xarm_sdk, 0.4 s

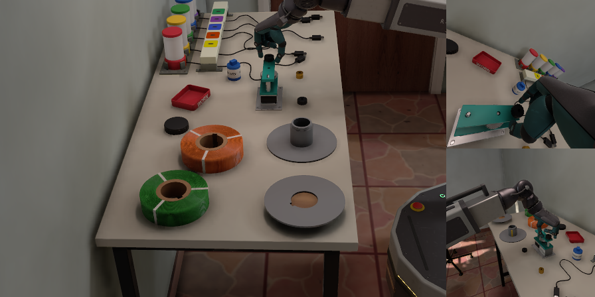R 688 -34 109, 0 2 -100, 77 -63 -1, 21, tips 15 20 121, 15 75 123, 6 36 86, -9 31 78, -19 32 70. Base. Camera 756 1606 954, 4 -82 -57, -100 0 -6
arm.set_servo_cartesian([688.5, -33.7, 109.4, -179.4, -0.8, 50.7])
arm.set_gripper_position(190)
arm.move_thumb(14.7, 19.5, 121.4)
arm.move_index(15.1, 75.0, 122.7)
arm.move_middle(6.4, 35.7, 86.4)
arm.move_ring(-8.8, 31.3, 78.3)
arm.move_little(-18.5, 32.4, 70.1)
base.move(0.0, 0.0, 0.0)

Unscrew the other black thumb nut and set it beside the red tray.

arm.set_servo_cartesian([686.9, -33.9, 109.7, -179.7, -0.3, -1.7])
arm.set_gripper_position(37)
arm.move_thumb(14.8, 32.2, 122.4)
arm.move_index(15.2, 63.5, 122.7)
arm.move_middle(6.3, 35.4, 86.7)
arm.move_ring(-8.8, 31.3, 78.1)
arm.move_little(-18.2, 32.6, 70.4)
base.move(0.1, 0.0, 0.0)
